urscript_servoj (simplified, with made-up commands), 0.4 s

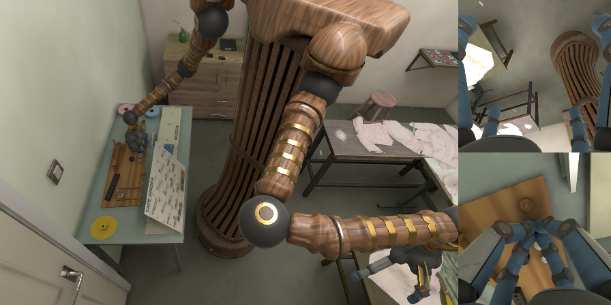R joints -66 -38 61 80 36 -65 -84, 364 -557 36, 0 0 -100, 22 98 0, 3, tips 0 -10 179, 13 0 180, 1 13 179, -13 1 180. L joints 14 83 87 125 -86 -97 21, 218 690 601, 0 0 -100, 94 -34 0, 195, tips 0 110 179, 110 0 179, 0 -110 179, -110 0 179. Torso joints 756. Base. Camera 734 451 1339, -48 -38 -79, -71 70 10
right: servoj([-1.1540, -0.6579, 1.0686, 1.3920, 0.6363, -1.1259, -1.4674])
right: rq_move(251)
right: set_thumb([0.000, -0.010, 0.179])
right: set_index([0.013, 0.000, 0.180])
right: set_middle([0.001, 0.013, 0.179])
right: set_ring([-0.013, 0.001, 0.180])
left: servoj([0.2528, 1.4413, 1.5144, 2.1889, -1.4966, -1.6931, 0.3593])
left: rq_move(0)
left: set_thumb([0.000, 0.110, 0.179])
left: set_index([0.110, 0.000, 0.179])
left: set_middle([0.000, -0.110, 0.179])
left: set_ring([-0.110, 0.000, 0.179])
set_torso([0.756])
set_base([0.000, 0.000, 0.0000])

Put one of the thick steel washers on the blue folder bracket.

right: servoj([-1.0181, -0.6853, 1.0010, 1.5659, 0.6020, -1.2180, -1.3274])
right: rq_move(255)
right: set_thumb([0.000, 0.002, 0.173])
right: set_index([-0.005, 0.000, 0.169])
right: set_middle([0.000, -0.003, 0.169])
right: set_ring([0.004, 0.000, 0.170])
left: servoj([0.2553, 1.4417, 1.5144, 2.1890, -1.4965, -1.6935, 0.3568])
set_base([0.000, 0.000, 0.0002])
